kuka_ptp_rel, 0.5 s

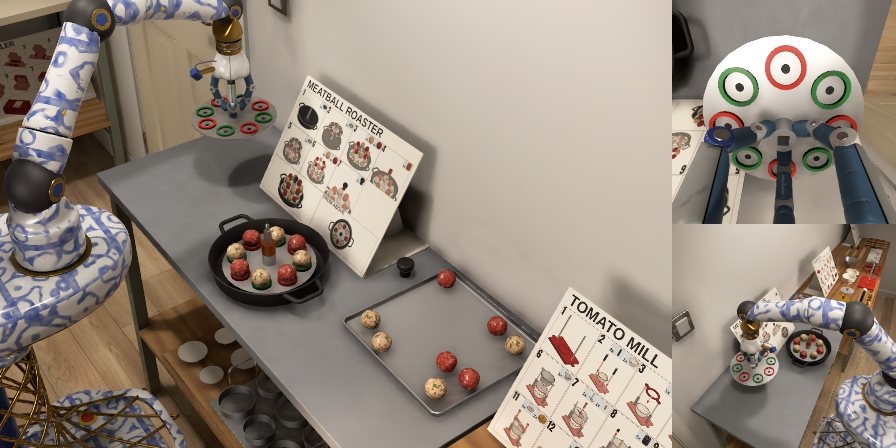R joints -33 39 -29 74 19 72 -57, 581 149 201, -1 1 -100, 49 87 1, 23, tips 0 -20 145, 16 10 145, -17 10 145. Torso joints 516. Base. Camera -270 -1454 1235, 46 64 -61, 81 -58 0

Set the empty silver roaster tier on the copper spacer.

PTP_REL {A1 1.69, A2 -13.06, A3 -4.33, A4 22.48, A5 -3.49, A6 -9.48, A7 -10.05}
GRIP(8.4)
SET_thumb({thumb_x 0.0, thumb_y -1.0, thumb_z 0.5})
SET_index({index_x 1.5, index_y 0.2, index_z 0.8})
SET_middle({middle_x -1.0, middle_y 0.0, middle_z 0.9})
SET_torso({t1 -1.0})
